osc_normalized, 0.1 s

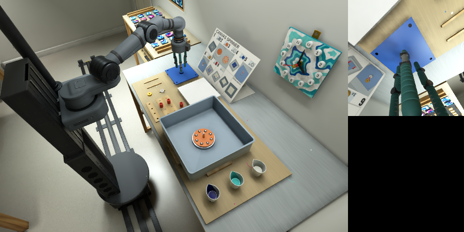R 689 210 904, 0 0 -100, -100 -9 0, 50. Base. Camera 228 -807 1737, 21 60 -77, 90 -43 -9

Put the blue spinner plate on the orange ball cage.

[0.002, 0.001, -0.069, 0.000, 0.000, 0.000, 0.22, 0.000, 0.000, 0.000]
